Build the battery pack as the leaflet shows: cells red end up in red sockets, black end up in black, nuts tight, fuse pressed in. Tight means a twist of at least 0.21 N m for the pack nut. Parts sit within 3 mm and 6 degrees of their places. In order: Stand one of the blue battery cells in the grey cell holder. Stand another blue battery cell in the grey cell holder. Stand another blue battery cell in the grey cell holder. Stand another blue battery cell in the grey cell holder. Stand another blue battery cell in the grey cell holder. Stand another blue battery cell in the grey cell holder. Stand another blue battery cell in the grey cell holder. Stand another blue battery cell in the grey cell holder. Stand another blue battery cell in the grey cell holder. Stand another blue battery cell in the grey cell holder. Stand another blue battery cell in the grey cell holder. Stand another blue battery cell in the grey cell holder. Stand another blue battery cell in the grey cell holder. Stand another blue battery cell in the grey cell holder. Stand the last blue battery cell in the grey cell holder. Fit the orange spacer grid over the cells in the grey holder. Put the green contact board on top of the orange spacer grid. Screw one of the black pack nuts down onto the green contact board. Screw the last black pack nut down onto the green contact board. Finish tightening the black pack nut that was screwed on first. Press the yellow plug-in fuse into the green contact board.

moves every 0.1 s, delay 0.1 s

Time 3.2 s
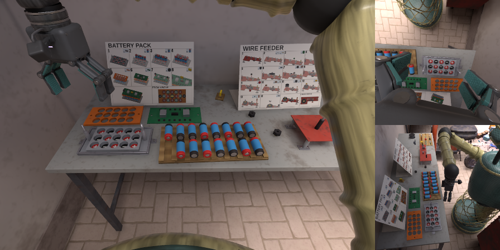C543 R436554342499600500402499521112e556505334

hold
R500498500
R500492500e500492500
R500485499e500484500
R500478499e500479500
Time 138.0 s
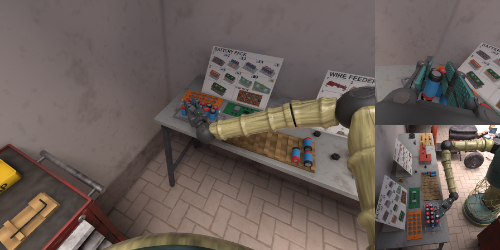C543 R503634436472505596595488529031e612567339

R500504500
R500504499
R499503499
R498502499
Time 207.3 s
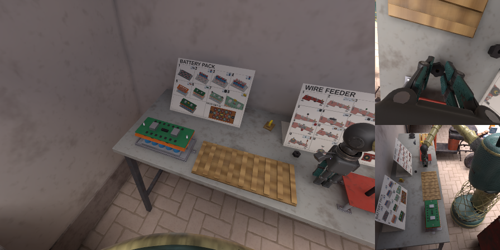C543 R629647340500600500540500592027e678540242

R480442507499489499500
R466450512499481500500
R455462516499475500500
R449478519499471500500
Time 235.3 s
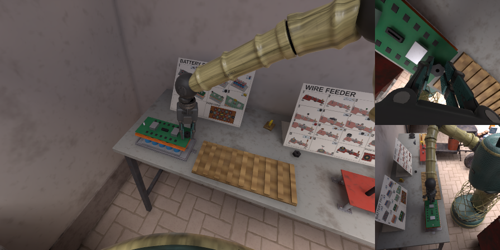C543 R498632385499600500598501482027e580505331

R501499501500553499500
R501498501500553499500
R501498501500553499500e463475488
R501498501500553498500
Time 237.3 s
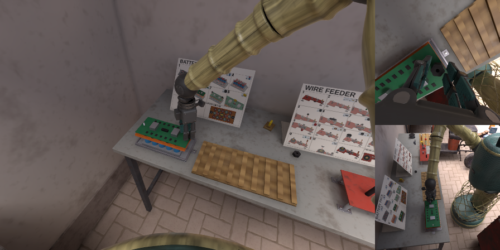C543 R498633385500600500540500408037e563493326

R500501500500450500500e528520509
R500500500500450500500
R500500499500450500500
R500500499499450500500
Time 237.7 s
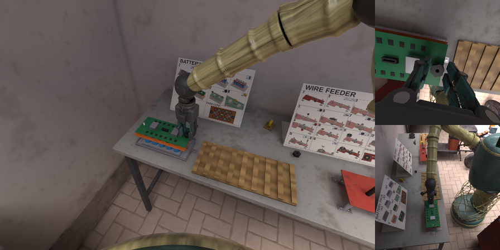C543 R498632385500600500592500461037e576502330

R500500500499450500500
R500501500500450500500
R499501500500450500500e516519506
R499500500500450500500
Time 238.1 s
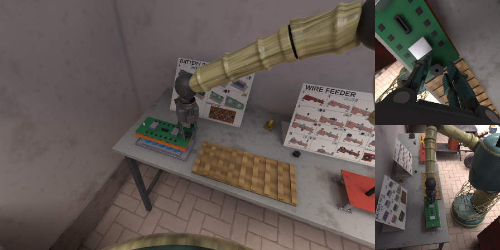C543 R499632385500600500594500535037e587512333

R499500500500450500500
R500501499499450500500
R500500499499450500500
R500500500500450500500
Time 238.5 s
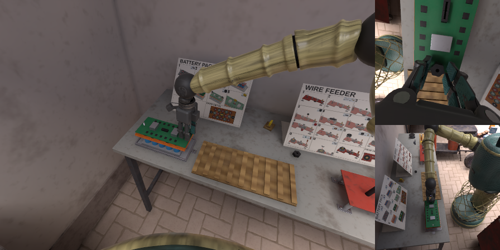C543 R498633385500600500543500590037e593521336

R499500500500450500500
R499500500500450500500
R500500500500450500500
R500500499499450500500
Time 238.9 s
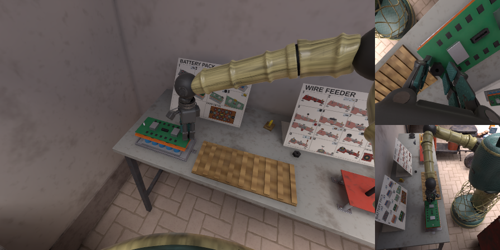C543 R499632385500600500469500595037e599528337

R500500500500450499500
R499500500500461500500
R499501500500482500500
R500500500500496500500
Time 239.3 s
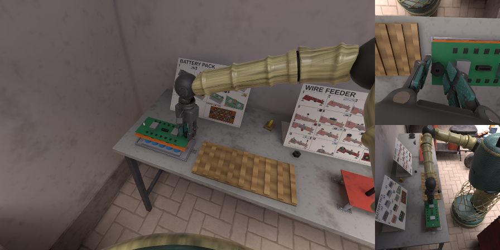C543 R499633385500600500419500559037e602534338

hold
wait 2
R499501500500500500472
hold
R500501500
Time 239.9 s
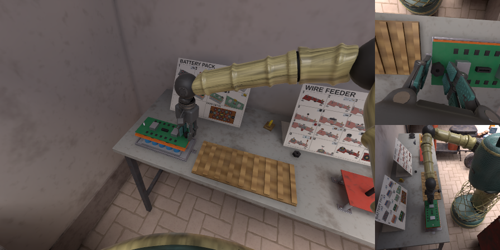C543 R498633385500600500419500558031e601535338

hold
R500500500500504500500
R500500500500521500500
R500500500500540500500
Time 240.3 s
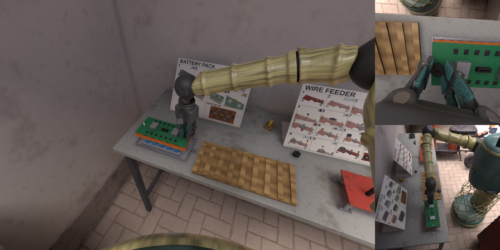C543 R498633385500600500423500563027e601534338

R500500500501549500500
R500500500501551500500
R500500500501551500500e489481497
R500500500501550500500
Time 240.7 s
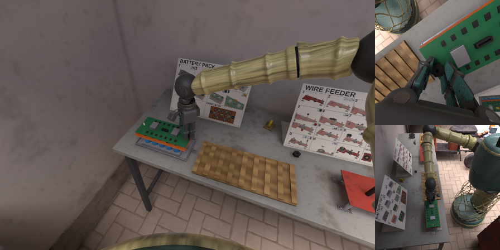C543 R498633385500600500475500597027e599529337

R500500500501550500500
R500500500501551499500
R500500500501551499500
R500500500501550499500e485477494
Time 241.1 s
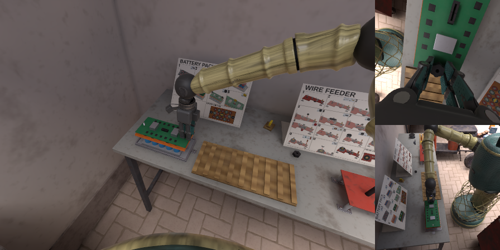C543 R498633385499600499549501587027e594522336

R501500500501550499500
R501499500501551499500
R501499500501551499500
R501499500501551499500e476475493
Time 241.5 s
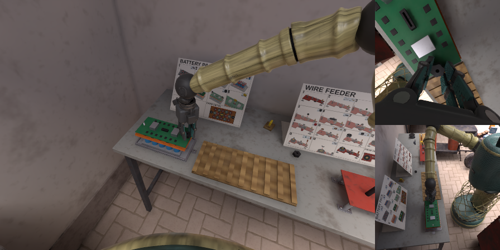C543 R498633385499600500598501519027e586511333

R501499500500550499500
R501499500500550499500
R501499501500551499500
R501499501500551499500e467476489
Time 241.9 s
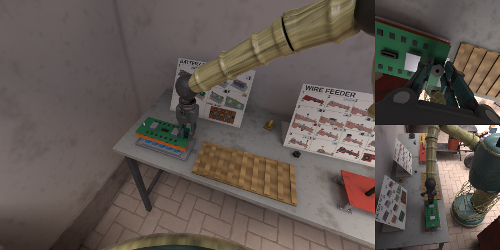C543 R498633385499600500589501454027e579504331

R501499501500550498500
R501498501500547498500
R501498501500530498500
hold
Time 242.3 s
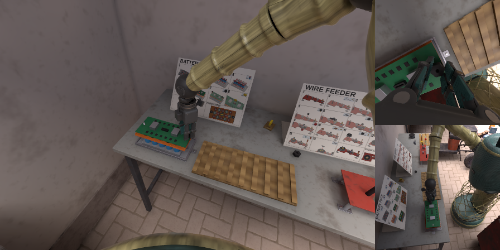C543 R498633385499600500529500404027e565494326

R501498501500501499500
hold
hold
R501498501500500499510
hold
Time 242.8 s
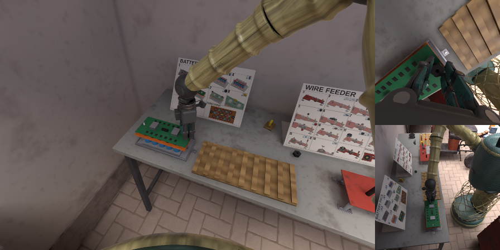C543 R498633385500600500525500403027e564493326

hold
R500500500500499500500
R503493499500497500506
R509480499500494500500
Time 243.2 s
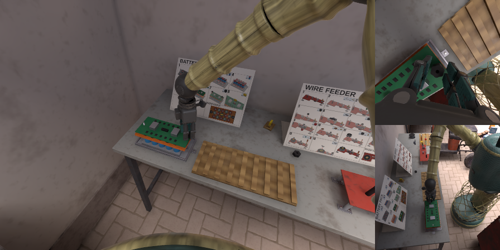C543 R499633385500600500525500403040e565493325

R520473498500487500500
R534476496500480500500
R546485496499474500500
R552494496499470500500
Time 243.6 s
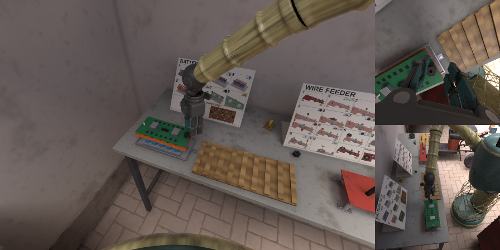C543 R508623384500600501543500410043e577490321

R554501496499468500500
R555502495500468500500
R556501495500468500500
R555501495499468499500e552514481
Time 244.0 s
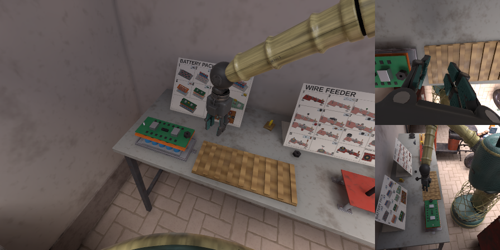C543 R531622382499600500579501439043e603495315

R554501496499468499500
R554501496500468499500
R555501495500468500500
R555501495500468500500
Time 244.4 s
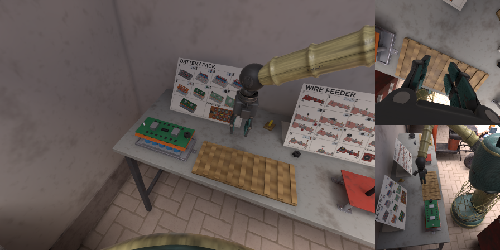C543 R558623380500600500599500489043e632505303

R554500495499468499500
R553500496499467499500
R554500496500467499500
R555500496500468500500
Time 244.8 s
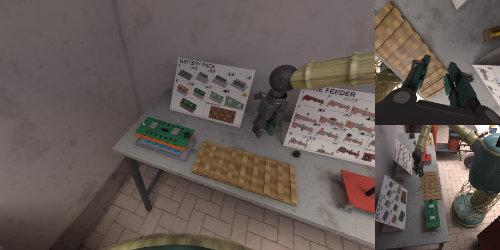C543 R582623378500600500592500538043e650514290

R555500495500468500500
R554500496500468499500
R552503496500469499500
R550508496499469499500
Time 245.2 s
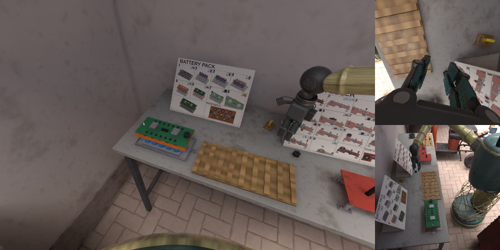C543 R606623376499600501564500577043e662523276

R544518497499473499500
R533529498500481499500
R519536499500488500500
R507536499
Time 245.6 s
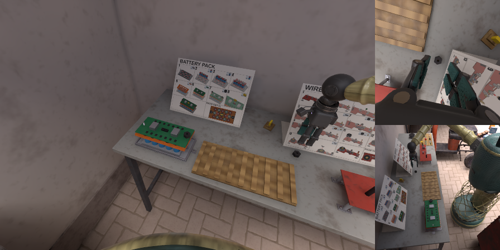C543 R623631375500600500536500593043e667530272

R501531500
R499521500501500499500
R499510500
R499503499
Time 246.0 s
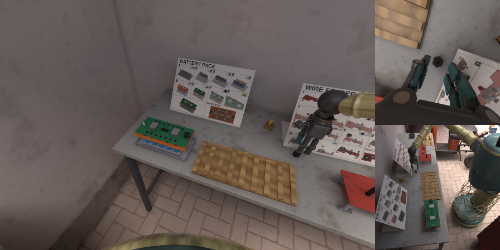C543 R625645375500600500531500595043e667536275

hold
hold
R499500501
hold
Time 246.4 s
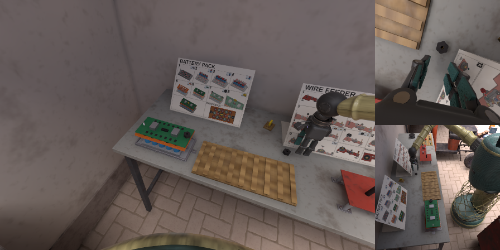C543 R625645375500600500531500595043e668536275

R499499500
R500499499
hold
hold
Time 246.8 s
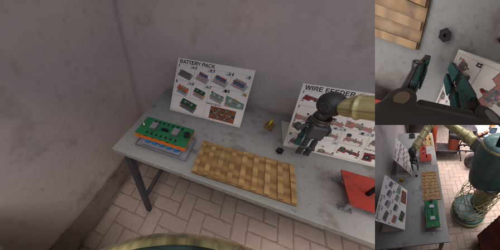C543 R625645375500600500531500595043e668536275

R491500502500499500500
R482500505500498500500
R469499508500497500500
R461499510500496500500
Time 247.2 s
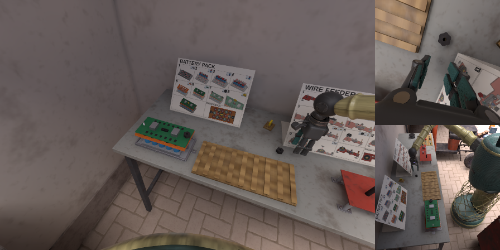C543 R620645376500600500529500596043e665535280

R466499509500496500500
R477499507
R490500503500499500500
R497500500
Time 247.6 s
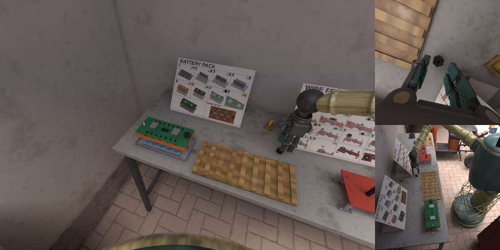C543 R607645380500600500525500597043e660533287

R499500500
hold
hold
hold
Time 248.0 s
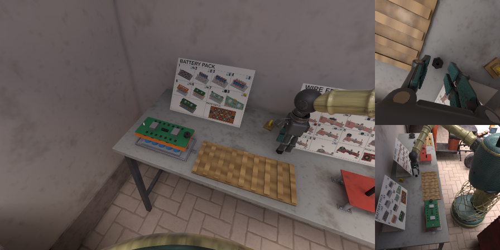C543 R607645380500600500525500597043e660533287

hold
R499507500
R499514500
R499517500
R499516500
